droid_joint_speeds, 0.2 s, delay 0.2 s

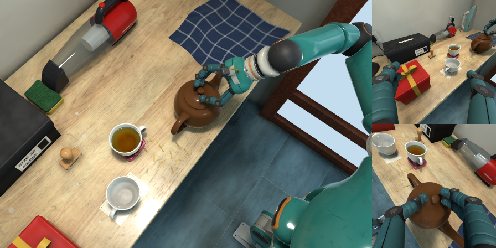R joints 72 71 -31 127 -107 71 -79, 515 -138 155, 55 42 -72, 78 -58 25, 24, tips 0 -21 145, 12 19 146, -12 22 147. L joints 20 50 52 126 -87 86 -109, 426 378 214, 75 -53 -39, -61 -79 -11, 126, tips 0 75 145, 12 -74 147, -12 -74 147. Torso joints 434. Camera 352 253 922, 17 -34 -92, -80 -60 8

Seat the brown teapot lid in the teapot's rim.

[0.18, 0.23, 0.27, -0.16, 0.51, 0.16, -0.22, 0.45, 0.000, -0.005, 0.001, 0.000, 0.005, -0.001, 0.000, 0.000, 0.000, 0.00, 0.00, 0.00, 0.01, 0.00, 0.00, 0.01, 0.00, 0.000, 0.000, 0.000, 0.000, 0.000, 0.000, 0.000, 0.000, 0.000, 0.000]
